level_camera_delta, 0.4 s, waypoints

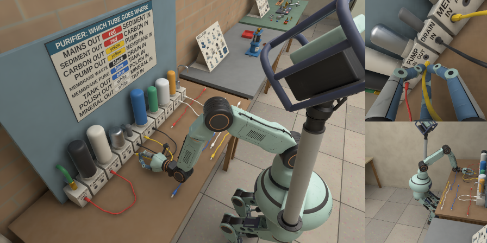R -205 910 721, -84 19 51, 20 98 -4, 1, tips 0 -10 147, 7 6 146, -5 5 145. Base. Camera 1766, 0 68 73, 100 0 0

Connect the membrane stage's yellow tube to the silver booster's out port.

R497501503502498502510t500526483i489483489m509483490
